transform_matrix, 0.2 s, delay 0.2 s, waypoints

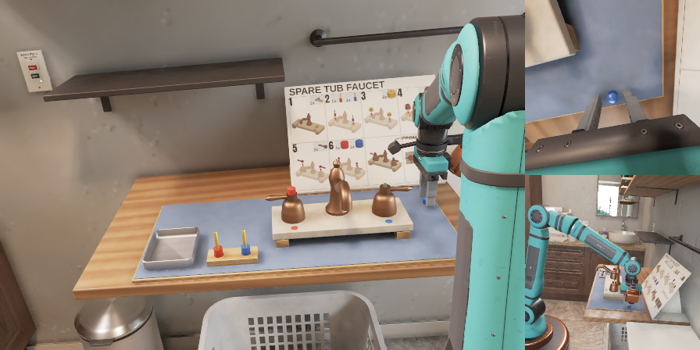R 640 -202 789, 0 0 -100, 99 -14 0, 40. Camera -289 292 1364, 90 -8 -44, -14 -99 -9
matrix: 0.140 0.990 -0.002 0.640 0.990 -0.140 -0.003 -0.202 -0.003 -0.001 -1.000 0.789; gripper: 0.040

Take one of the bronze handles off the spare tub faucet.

matrix: 0.140 0.990 0.000 0.626 0.990 -0.140 0.004 -0.173 0.004 -0.001 -1.000 0.866
